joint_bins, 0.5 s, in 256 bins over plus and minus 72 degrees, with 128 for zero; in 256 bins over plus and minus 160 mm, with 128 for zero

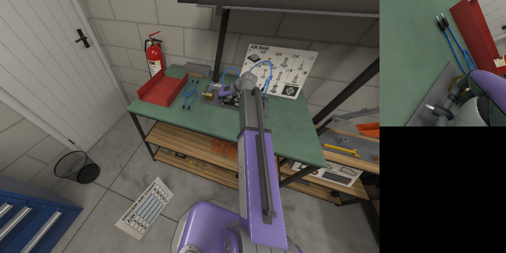R joints -11 102 176 29 -79 -87, 736 219 857, 36 -7 -93, -2 100 -8, 0, tips 17 36 103, 19 58 103, 7 33 70, -8 29 64, -17 31 56. Torso joints 420. Base. Head 20 50. Camera 29 198 1396, 60 22 -77, 34 -94 0

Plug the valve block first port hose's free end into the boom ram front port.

110 139 135 62 134 183 1 128 128 128 128 128 128 128 128 128 128 128 128 128 128 128 128 128 128 128 128 128
